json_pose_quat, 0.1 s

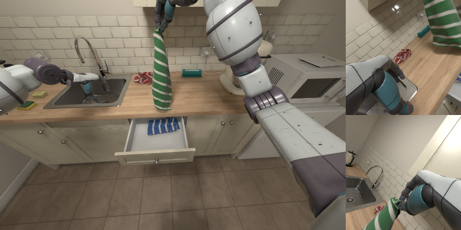R 855 -15 1360, 41 28 -87, 71 49 50, 0, tips 23 53 153, 30 74 154, 6 65 156. L 794 362 1056, 16 -6 -98, -90 41 -17, 72, tips 22 -12 154, 30 -104 155, 6 -104 155. Base. Head -5 45. Camera 196 -7 1447, 70 -6 -71, -9 -100 0
{"right": {"position": [0.855, -0.015, 1.360], "rotation": [0.121, 0.450, 0.855, 0.226], "gripper": 0.000, "thumb": [0.023, 0.053, 0.153], "index": [0.030, 0.074, 0.154], "middle": [0.006, 0.065, 0.156]}, "left": {"position": [0.794, 0.362, 1.056], "rotation": [0.051, -0.538, 0.838, -0.070], "gripper": 0.072, "thumb": [0.022, -0.012, 0.154], "index": [0.030, -0.104, 0.155], "middle": [0.006, -0.104, 0.155]}, "base": [0.000, 0.000, 0.000], "head": [-0.086, 0.785]}

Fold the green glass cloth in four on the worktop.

{"right": {"position": [0.855, 0.022, 1.365], "rotation": [0.118, 0.438, 0.861, 0.228], "thumb": [0.023, 0.067, 0.148], "index": [0.029, 0.067, 0.152], "middle": [0.007, 0.057, 0.152]}, "left": {"position": [0.794, 0.362, 1.057], "gripper": 0.071, "index": [0.030, -0.105, 0.155]}}
